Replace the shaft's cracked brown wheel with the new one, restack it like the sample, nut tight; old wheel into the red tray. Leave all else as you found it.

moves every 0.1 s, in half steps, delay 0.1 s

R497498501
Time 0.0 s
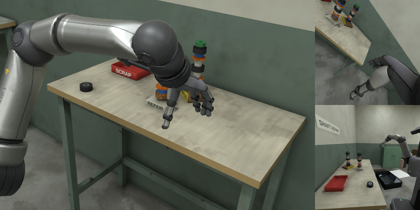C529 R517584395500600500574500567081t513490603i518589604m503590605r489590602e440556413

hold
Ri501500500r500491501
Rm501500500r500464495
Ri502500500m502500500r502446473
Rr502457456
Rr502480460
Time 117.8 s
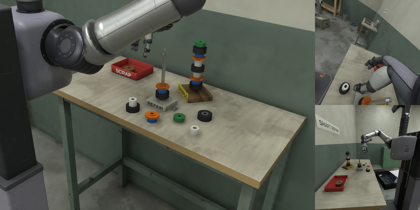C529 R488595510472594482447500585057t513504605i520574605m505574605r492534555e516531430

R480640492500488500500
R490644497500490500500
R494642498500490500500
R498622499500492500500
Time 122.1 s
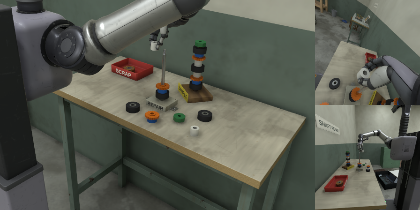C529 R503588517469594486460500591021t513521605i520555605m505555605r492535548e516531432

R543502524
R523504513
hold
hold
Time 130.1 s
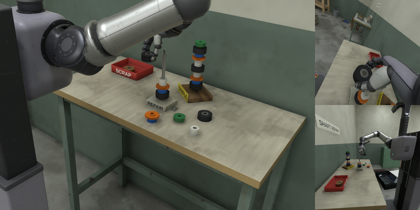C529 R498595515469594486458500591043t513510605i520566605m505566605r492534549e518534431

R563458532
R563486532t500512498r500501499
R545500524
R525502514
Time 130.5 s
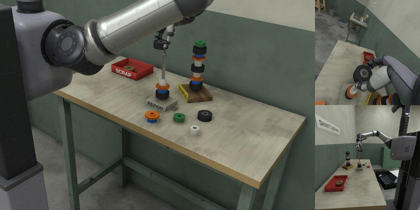C529 R508588520468594487461500592043t513510605i520566605m505566605r492535548e517533434

hold
hold
hold
hold
R498504499
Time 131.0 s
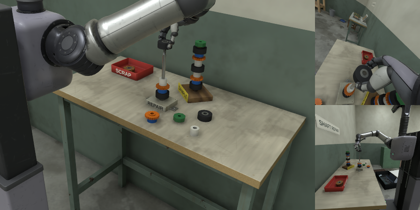C529 R510588521469594487461500592043t512510604i520566605m505566605r492536547e518533436

R498510499
R498516499
R498522499
R498534499
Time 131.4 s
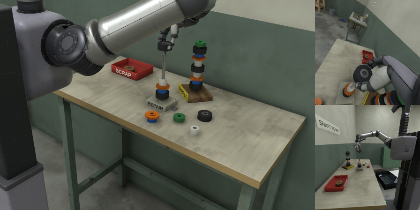C529 R510590521469594487461500592043t512510604i520566605m505566605r492536547e518534436

R498548499
R497572501
R497592501
R497604501
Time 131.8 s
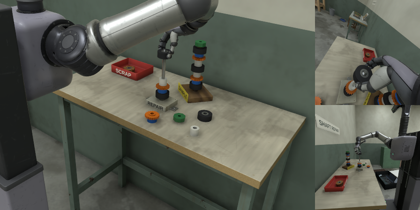C529 R510599521468594487461500592043t512510604i520566605m505566605r492536547e519536437

R498602499t502512499
R498584499
R496562499
R498536499
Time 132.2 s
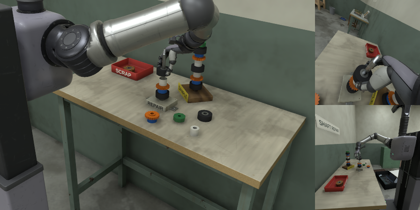C529 R510614521468594487461500592043t513510604i520566605m505566605r492536547e522542440

hold
hold
hold
hold
Rt500506500i500497500m500497500
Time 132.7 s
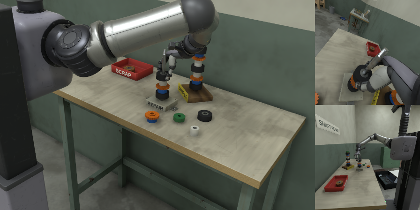C529 R510617521469594487461500592043t514510604i520566605m505566605r492536547e523544441

R497498501t499500500i500499500m500499500
Rt500499500i500502500m500502500
R501500503t500497500i500503500m500503500
R529494513t500497500i500504500m500504500
R559486525t500493500i500507500m500508500r500499502
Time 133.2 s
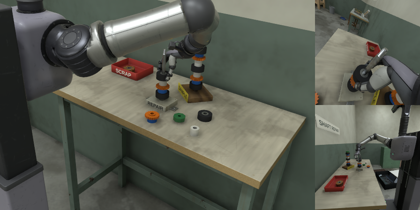C529 R511617521469594487461500592048t513508604i520569606m505568606r492536547e523544442

R574484517t500496500i500506500r500499504
R573490493r500499505
R560504448r500499505
R550518407r500499504
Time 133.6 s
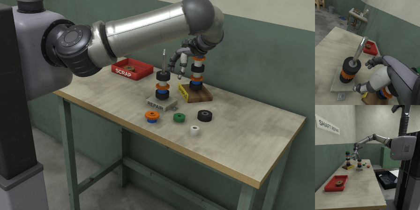C529 R522616523468594487461500592059t513503605i520575606m505575606r492534552e523546444

R542530377t499500500
R538540365r500500502
R534550364
R531560365
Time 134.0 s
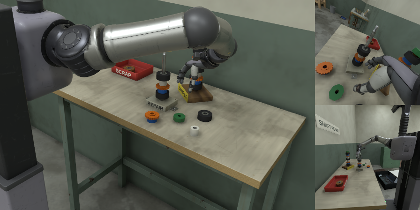C529 R529621504469594487461499592060t512503604i520575606m505575606r492534555e524549431

R530568369
R528572375e482570411
R526568391
R519558412
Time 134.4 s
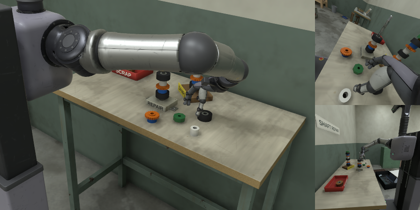C529 R534631483469594487461499592060t512503604i520575606m505575606r492534556e522558415

R513538443
R505520470
hold
R499500497498500499500
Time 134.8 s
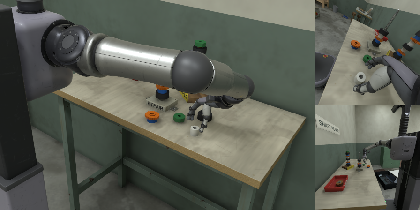C529 R536637474468594487461499592060t512503604i520575606m505575606r492534556e519566408

hold
hold
R499512502t500504500i500497500m500496500
R499526502t500505500i500496500m500495500
R500534500t500505500m500495500
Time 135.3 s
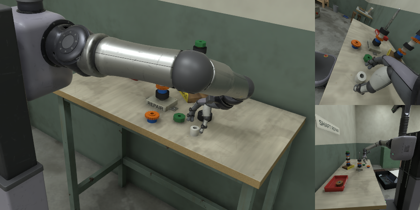C529 R536638474469594487461500592056t512505605i520574606m505573606r492534556e519565408

R498532499t500505500i500496500m500495500
R497520501t500504500i500496500m500496500
R497510501t500504500i500496500
Rt500503500i500499500m500498500
